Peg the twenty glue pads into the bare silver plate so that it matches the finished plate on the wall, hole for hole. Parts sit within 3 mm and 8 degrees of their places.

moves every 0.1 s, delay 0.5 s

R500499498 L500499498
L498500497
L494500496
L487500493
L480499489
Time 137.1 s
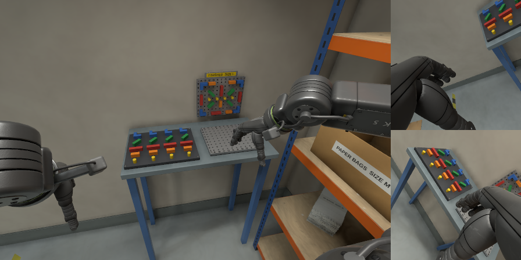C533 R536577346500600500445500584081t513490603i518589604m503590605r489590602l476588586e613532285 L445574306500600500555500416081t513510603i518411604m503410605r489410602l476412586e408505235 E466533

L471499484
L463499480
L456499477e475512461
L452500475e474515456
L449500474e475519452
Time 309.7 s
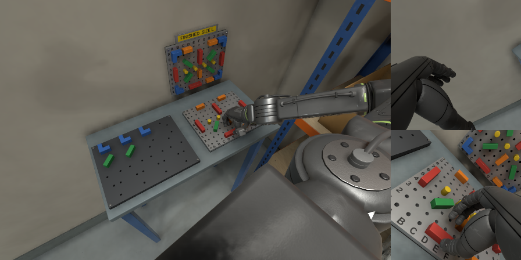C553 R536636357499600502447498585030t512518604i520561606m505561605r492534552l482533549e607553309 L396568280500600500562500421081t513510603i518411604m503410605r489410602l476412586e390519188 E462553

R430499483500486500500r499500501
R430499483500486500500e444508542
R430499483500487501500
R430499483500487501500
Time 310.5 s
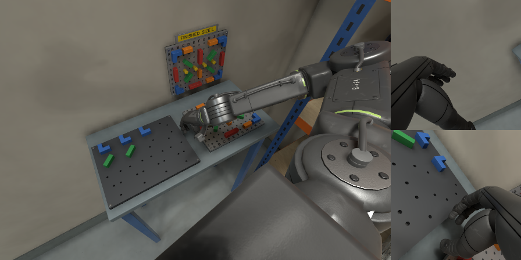C553 R496633348500600501423499564030t512518604i520561606m505561605r491534555l482533550e586557332 L396568279500600500562500421081t513510603i518411604m503410605r489410602l476412586e390519188 E462553

R438501484500487500500e438500509
R447503487500487500500e445502504
R456505489499487500500e455503501
R468507492499488501500e468500500
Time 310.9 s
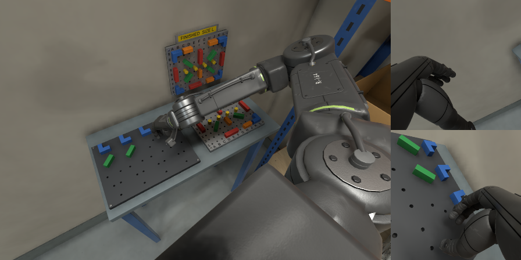C553 R474633343500600501414500551030t512518604i520561606m505561605r491534555l482533550e565560342 L396568279500600500562500421081t513510603i518411604m503410605r489410602l476412586e390519187 E462553

R478508494500489501500e476501499
R488507497500492501500
R494506498
R498504499500498500500
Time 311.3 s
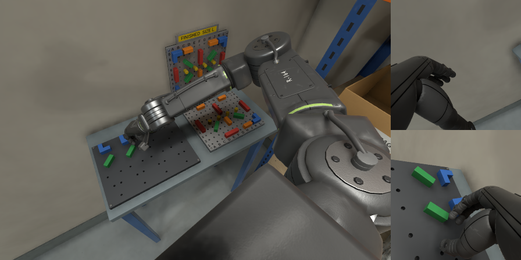C553 R454634339501600500408500538030t512518604i520561606m505561605r491534555l482533550e545560346 L396568279500600500562500421081t513510603i518411604m503410605r489410602l476412586e390519187 E462553

R500502499500499500500
hold
R501500499
hold
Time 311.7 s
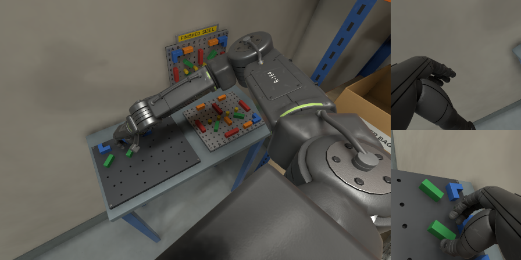C553 R446637337500600500404500527030t512518604i520561606m505561605r491534555l482533550e536560346 L396568279500600500562500421081t513510603i518411604m503410605r489410602l476412586e390519187 E462553

hold
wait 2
R502499500
hold
hold
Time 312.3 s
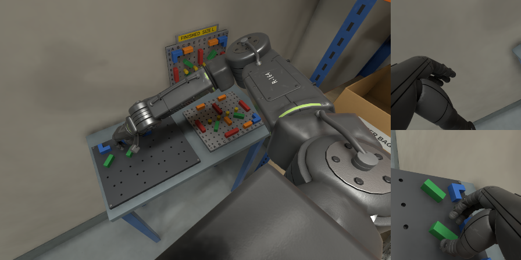C553 R446638337500600500403500526030t512518604i520561606m505561605r491534555l482533550e535561345 L396568279500600500562500421081t513510603i518411604m503410605r489410602l476412586e390519187 E462553

hold
R502506500t500503500i500496500m500497500
R502512500501500500500t500505500i500494500m500495500
R502515500t500505500i500494500
R501513500t500505500i500494500m500495500
R501508500t500504500i500494500m500495500
Rt500504500i500494500m500495500
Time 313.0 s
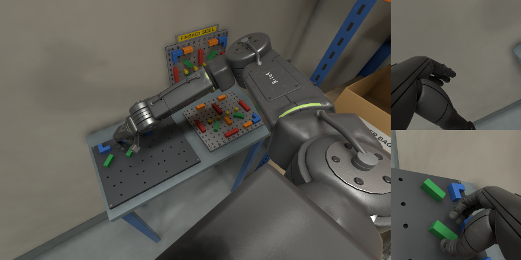C553 R446638337500600500403500526030t512518604i520561606m505561605r491534555l482533550e535561345 L396568279500600500562500421081t513510603i518411604m503410605r489410602l476412586e390519187 E462553

Rt500504500m500495500
Rt500504500i500499499m500499500
Rt500501500i500498499
Rt501507498i499493498m500496498
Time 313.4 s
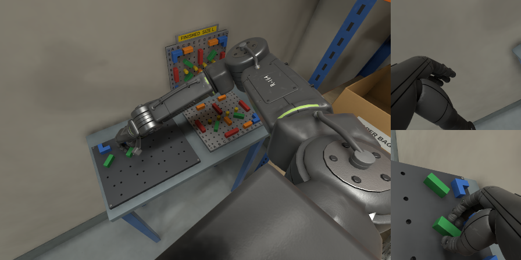C553 R446642337500600500403500526020t512523604i520554606m505556605r491534555l482533550e535563345 L396568279500600500562500421081t513510603i518411604m503410605r489410602l476412586e390519187 E462553

Rt501513496i498490497m499492497r500500498l500500498
R501499499t502517493i498488496m499490496
R501498499i498488496r500500498l501500498
R501495499t502516494m500492496r500500498l501501498
